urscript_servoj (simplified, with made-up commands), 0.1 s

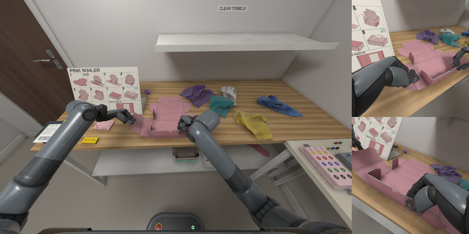R joints 13 18 -32 121 16 -79 43, 517 -24 59, -5 34 -94, 99 15 0, 0, tips 17 38 123, 24 52 124, 6 51 124, -13 49 120. L joints 6 50 -3 120 73 -72 37, 519 224 102, -21 -57 -79, -98 13 17, 0, tips 39 -61 103, 25 -44 65, 6 -40 65, -18 -104 122. Torso joints 607. Base. Head 0 46. Camera 129 0 564, 70 0 -72, 0 -100 0
right: servoj([0.2228, 0.3120, -0.5588, 2.1075, 0.2798, -1.3742, 0.7578])
right: rq_move(255)
right: set_thumb([0.017, 0.038, 0.123])
right: set_index([0.024, 0.052, 0.124])
right: set_middle([0.006, 0.051, 0.124])
right: set_ring([-0.013, 0.049, 0.120])
left: servoj([0.1111, 0.8747, -0.0517, 2.0882, 1.2676, -1.2623, 0.6378])
left: rq_move(255)
left: set_thumb([0.039, -0.061, 0.103])
left: set_index([0.025, -0.044, 0.065])
left: set_middle([0.006, -0.040, 0.065])
left: set_ring([-0.018, -0.104, 0.122])
set_torso([0.607])
set_base([0.000, 0.000, 0.0000])
set_head([-0.0003, 0.8005])

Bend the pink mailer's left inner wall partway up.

right: servoj([0.2224, 0.3105, -0.5636, 2.0970, 0.2789, -1.3696, 0.7574])
right: set_thumb([0.020, 0.061, 0.112])
right: set_index([0.023, 0.039, 0.119])
right: set_middle([0.006, 0.045, 0.121])
right: set_ring([-0.013, 0.047, 0.119])
left: servoj([0.2106, 0.9113, -0.1539, 2.1576, 1.1465, -1.3297, 0.7420])
left: set_thumb([0.038, -0.065, 0.101])
left: set_index([0.025, -0.042, 0.065])
left: set_ring([-0.018, -0.107, 0.119])
set_base([0.000, 0.000, 0.0004])
set_head([-0.0025, 0.8008])
